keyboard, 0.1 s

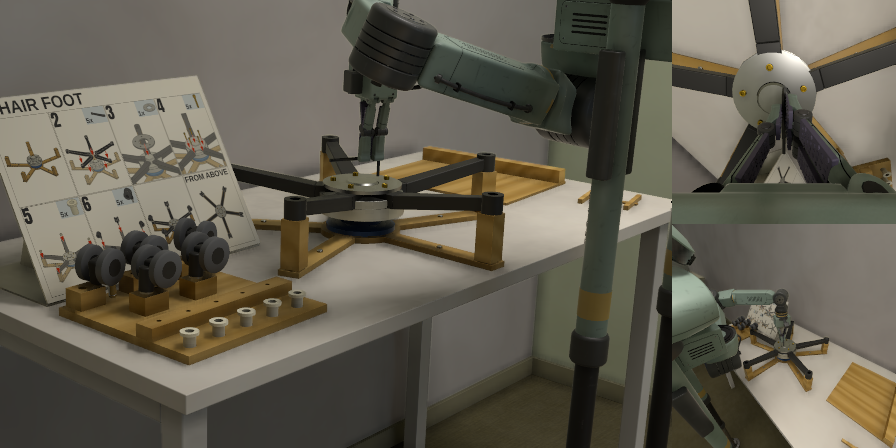R 66 364 1812, -1 100 2, 43 3 -90, 4. Base. Camera 513, 1 26 96, 100 -3 0

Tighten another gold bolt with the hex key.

> a4 f1 w8 q11 x4
